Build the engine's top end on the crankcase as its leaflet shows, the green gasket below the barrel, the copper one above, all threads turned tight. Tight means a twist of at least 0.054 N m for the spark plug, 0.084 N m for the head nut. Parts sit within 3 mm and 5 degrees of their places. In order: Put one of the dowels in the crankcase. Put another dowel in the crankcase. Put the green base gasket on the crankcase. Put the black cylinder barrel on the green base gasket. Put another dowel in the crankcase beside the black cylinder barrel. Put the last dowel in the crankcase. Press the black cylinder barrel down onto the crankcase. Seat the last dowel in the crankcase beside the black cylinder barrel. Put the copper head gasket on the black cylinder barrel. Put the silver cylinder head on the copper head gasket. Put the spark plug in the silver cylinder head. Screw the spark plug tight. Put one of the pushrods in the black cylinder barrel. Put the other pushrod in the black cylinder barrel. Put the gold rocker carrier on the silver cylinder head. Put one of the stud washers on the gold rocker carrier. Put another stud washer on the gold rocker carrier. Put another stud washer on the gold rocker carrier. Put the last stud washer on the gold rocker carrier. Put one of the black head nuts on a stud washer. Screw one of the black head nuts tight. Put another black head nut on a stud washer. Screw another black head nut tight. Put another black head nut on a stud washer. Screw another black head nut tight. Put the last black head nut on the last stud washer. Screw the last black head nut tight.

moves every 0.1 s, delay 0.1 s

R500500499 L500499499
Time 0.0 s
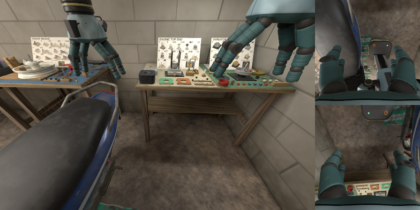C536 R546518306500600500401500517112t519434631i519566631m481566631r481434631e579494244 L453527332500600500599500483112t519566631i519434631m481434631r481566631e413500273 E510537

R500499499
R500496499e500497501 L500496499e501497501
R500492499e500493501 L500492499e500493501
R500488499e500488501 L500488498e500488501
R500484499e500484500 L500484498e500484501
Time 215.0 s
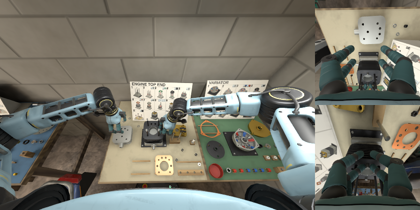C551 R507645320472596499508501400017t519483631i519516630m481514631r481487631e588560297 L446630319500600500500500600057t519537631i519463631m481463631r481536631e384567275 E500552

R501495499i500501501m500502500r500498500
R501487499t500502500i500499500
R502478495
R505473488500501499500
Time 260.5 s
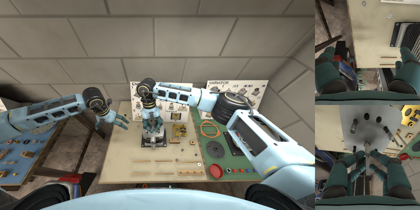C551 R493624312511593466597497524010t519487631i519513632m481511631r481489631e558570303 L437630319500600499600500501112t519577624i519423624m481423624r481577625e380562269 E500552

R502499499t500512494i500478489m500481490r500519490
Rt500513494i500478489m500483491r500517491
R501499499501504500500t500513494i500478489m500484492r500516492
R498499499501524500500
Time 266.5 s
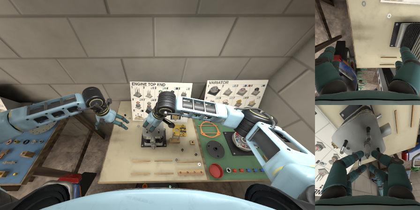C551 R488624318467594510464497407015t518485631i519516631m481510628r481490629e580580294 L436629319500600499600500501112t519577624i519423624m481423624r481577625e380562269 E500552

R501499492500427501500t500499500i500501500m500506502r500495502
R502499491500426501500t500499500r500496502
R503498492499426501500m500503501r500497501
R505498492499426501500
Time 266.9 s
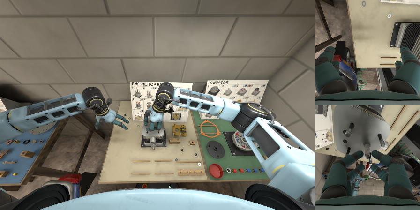C551 R488624314470594482545497411017t518484631i519517631m481515630r481485631e577577297 L436629319500600499600500501112t519577624i519423624m481423624r481577625e380562269 E500552

R506499494499426501500
R507499495500426501500t500505500i500495500m500496500r500504500
R508499496500426500500r500502500
R508499497500432500500i500495500r500499500
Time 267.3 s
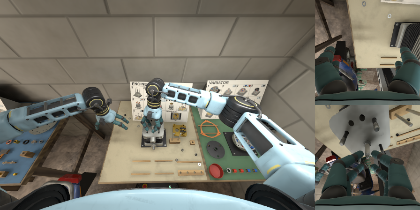C551 R491624312494593465597497474014t518485631i519515631m481515631r481485631e566573301 L436629319500600499600500501112t519577624i519423624m481423624r481577625e380562269 E500552

R506499498500452500500t500504500i500495500m500496500
R504499499t500503499i500495498m500496499r500505499
Rt500508496i500486494m500489495r500515495
Rt500513493i500478488m500482490r500523490
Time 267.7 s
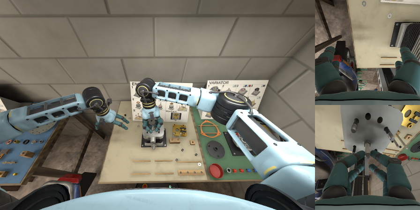C551 R493624312512593466597497526009t518488631i519513632m481511630r481486631e558569303 L437629319500600499600500500112t519577624i519423624m481423624r481577625e380562269 E500552

Rt500514493i500477488m500483491r500520490
Rt500515493r500515492
R499499499501514500500
R497499499501537500500t500514494
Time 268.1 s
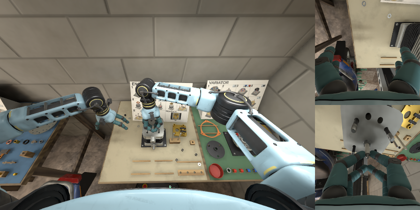C551 R493624312512593466597497526006t518489630i519512631m481505628r481494628e557569303 L436629319500600499600500501112t519577624i519423624m481423624r481577625e380562269 E500552

R495499500500557500500
R495499501500568501500
R495499502500572501500
R495499504500574501500
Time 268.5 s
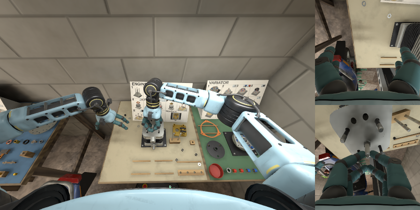C551 R490624313491594466594497466006t518489630i519512631m481505628r481494628e565572301 L436629319500600499600500501112t519577624i519423624m481423624r481577625e380562269 E500552

R496499505499574500500
R498499506499574501500e531512486
R499498506500574501500
R500499506500574501500
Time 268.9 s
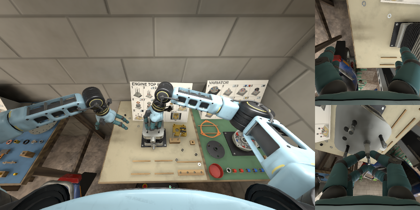C551 R488624315469594485537497407006t518489630i519512631m481505628r481494628e576575298 L436630319500600499600500501112t519577624i519423624m481423624r481577625e380562269 E500552

R502499506500574501500
R503499506500573501500
R505499505500573501500
R506498504500574501500
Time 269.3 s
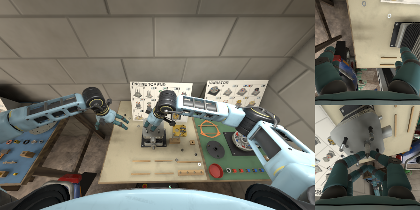C551 R488624318468594513456497410006t518489630i519512631m481505628r481494628e581579295 L436630319500600499600500501112t519577624i519423624m481423624r481577625e380562269 E500552

R507499503500574501500
R507498502501574501500t501513494i500479489r500513493
R505498500501544500500t500506498i500489496m500494497r500507497
R500498498501498500500t500499500i500501500m500501500r500499500
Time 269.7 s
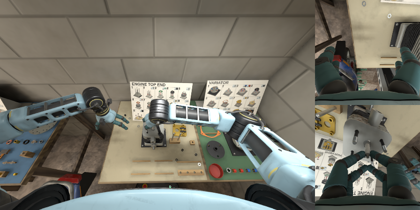C551 R491624320487594533404497472006t518489630i519512631m481505628r481494628e574584294 L436630319500600499600500501112t519577624i519423624m481423624r481577625e380562269 E500552

R497499497500456500500t500498500i500503500m500502500r500498500
R495499495500433500500t500497500i500504500m500504500r500496500
R495499494500424500500
R496499493500422501500m500502500
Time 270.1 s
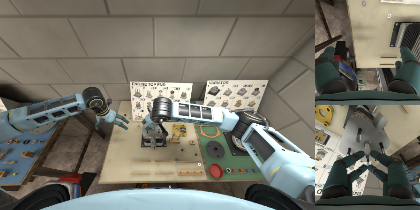C551 R489624319475594525425498434013t518486631i519515631m481508628r481491628e577583294 L436630319500600499600500500112t519577624i519423624m481423624r481577625e380562269 E500552

R497499492500422501500t500499500i500502500m500503501r500496501
R498499491499421501500t500498500m500505502r500495502
R500498491499421501500m500506503r500495502
R502498492499421501500m500505502r500495502
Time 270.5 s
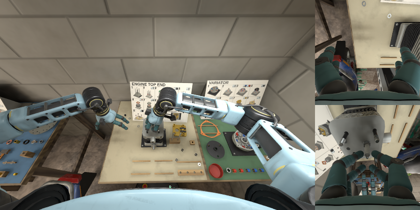C551 R488625316466594496504497400017t518484631i519517631m481512629r481487629e580578295 L436630319500600499600500501112t519577624i519423624m481423624r481577625e380562269 E500552

R504498492499422501500
R505499492500422501500m500502501
R507499493500421501500
R508499495500421501500t500501500i500499500r500501500
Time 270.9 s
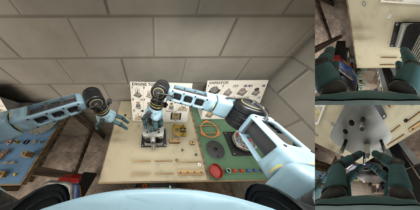C551 R489624313482594470580497440018t518483631i519517631m481516631r481484631e572574299 L436630319500600499600500501112t519577624i519423624m481423624r481577625e380562269 E500552

R509499496499421500500t500505500i500495500m500495500r500501500
R509500498500422500500r500501499
R506499499500453500500t500505500i500495500m500495500r500499500e476483506
R501499499500501500500t501500500i500499500m500499500r500502500
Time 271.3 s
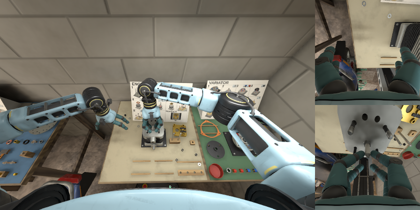C551 R493624312511593466597497524011t518487631i519514631m481513631r481482631e559570302 L436630319500600499600500501112t519577624i519423624m481423624r481577625e380562269 E500552

R497499499500543500500t500505498i500490496m500492497r500511497
R495499500500567500500t500510495i500482491m500484492r500520492
R494499501500575500500t500513493i500477488m500480489r500522489e537514492
R494499502500578500500i500479489m500485492r500516492e540515489
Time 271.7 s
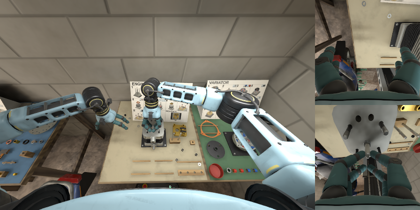C551 R491624312497594465598497482007t518489630i519512631m481505628r481492628e562568303 L437629319500600499600500501112t519577624i519423624m481423624r481577625e380562269 E500552

R495499504500579500500t500514494i500478489m500486493r500514493e539514487
R496498505500579501500m500487493
R498498506500579501500t500513495
R499498506500578501500
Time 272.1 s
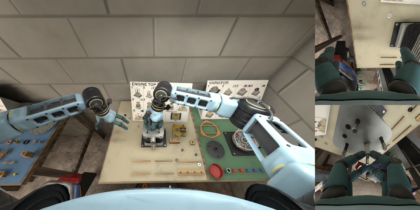C551 R488625314471594481548497412007t518489630i519512630m481504628r481493628e575573299 L436630319500600499600500501112t519577624i519423624m481423624r481577625e380562269 E500552

R501499507499578501500
R502498506500578502500
R504499506500579501500
R505499505500579501500
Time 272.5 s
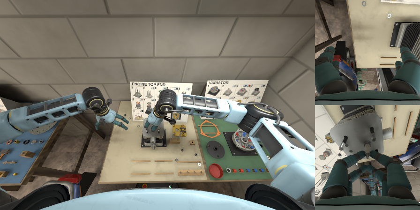C551 R488625318467594511462498408007t518489630i519512630m481504628r481493628e581575296 L436630319500600499600500501112t519577624i519423624m481423624r481577625e380562269 E500552

R506498504500574501500
R506498502501566501500
R506498501501559501500t500512495i500481491m500488494r500512494e470523497
R503498500501528500500t500506498i500491497m500494498r500506498e483523492
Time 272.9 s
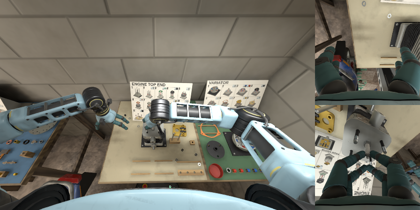C551 R491625320485593532407497464007t518489630i519512630m481504628r481493628e576580296 L436630319500600499600500501112t519577624i519423624m481423624r481577625e380562269 E500552

R500499498500487500500t500499500i500501500m500501500r500499500
R497499497500453499500t500498500i500503500m500503500r500497500
R495499496500435500500t500497500i500504500m500503500
R495499494500428500500
